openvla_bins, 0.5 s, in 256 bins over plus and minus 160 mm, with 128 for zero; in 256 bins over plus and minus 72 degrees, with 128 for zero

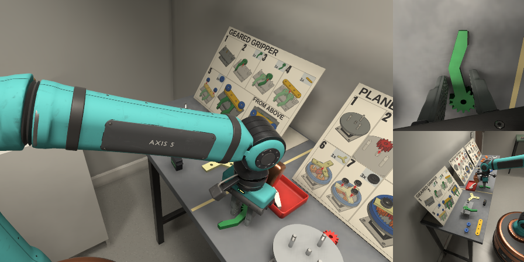R 108 201 656, -3 79 61, -71 -45 55, 31. Camera 568, 3 -79 -61

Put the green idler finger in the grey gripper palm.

128 126 126 128 128 128 15
